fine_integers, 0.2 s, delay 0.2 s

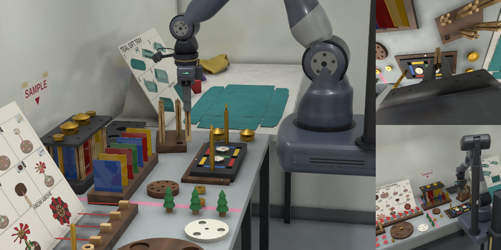R 437 -26 147, 0 0 -100, 21 -98 0, 15. Base. Camera 36 1616 620, 23 -93 -30, -97 -23 -3
43680,-2573,14693,31247,3249,-3,1546,0,0,0

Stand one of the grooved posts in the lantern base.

35080,5890,15031,31421,1315,-64,7,-3,19,0
